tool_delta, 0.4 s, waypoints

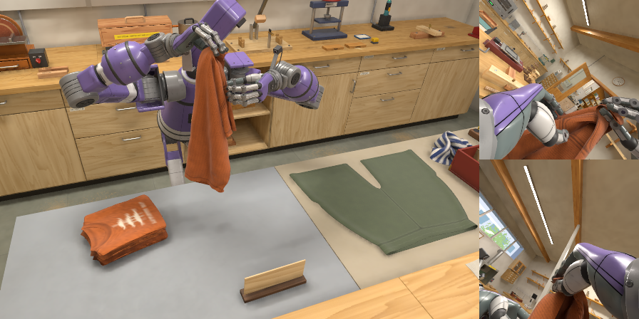R -40 321 944, 78 34 -52, 28 -94 -19, 0, tips 14 38 125, 22 52 126, 2 55 127, -13 48 122. L -17 415 923, -99 0 -16, -16 0 99, 30, tips 15 -25 124, 21 -70 125, 4 -70 125, -12 -70 122. Base. Camera 1721, 1 58 81, 100 -2 0

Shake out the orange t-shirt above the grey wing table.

R500500500500500500499t508546472i496470484m503483490r500499500 L500498515500500500501t500500500i500500500m500500500r500500500 B500500500
